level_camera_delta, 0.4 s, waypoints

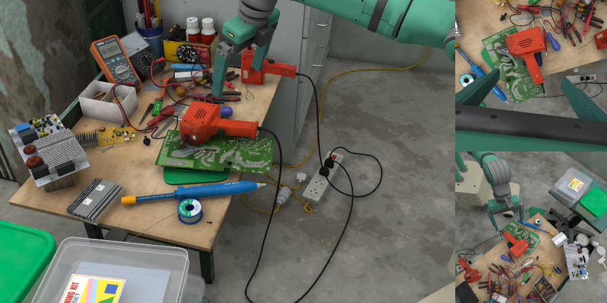R 9 595 941, -19 96 18, 66 -1 75, 128. Camera 817, -1 65 76, 100 2 0

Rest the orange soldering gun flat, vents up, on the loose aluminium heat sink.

R426552511504543511500
